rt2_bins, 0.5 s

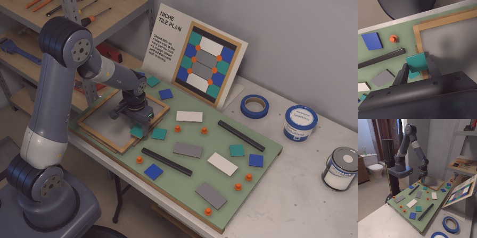R 450 1 852, 0 -1 -100, -7 100 0, 47. Base. Camera -158 -632 1917, 52 39 -76, 60 -80 0

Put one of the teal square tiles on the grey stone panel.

0 105 161 110 128 128 113 168 128 128 128
